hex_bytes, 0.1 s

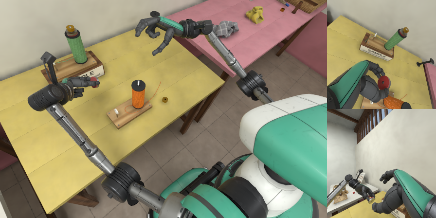R -1 411 512, -65 48 -59, -74 -58 34, 66, tips 15 6 124, 23 88 125, 6 87 125, -10 40 66, -22 39 60. L -198 556 434, 68 47 56, 73 -51 -46, 36, tips 15 -20 124, 24 -70 125, 6 -72 125, -10 -43 56, -22 -42 51. Base. Camera 777, 12 85 52, 99 -13 0

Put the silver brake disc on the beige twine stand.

8288508C38258627B64EA80080080080080080080080080080080080080080080086D8CD8447589307CDC7B800800800800800800800800800800800800800800800800800800
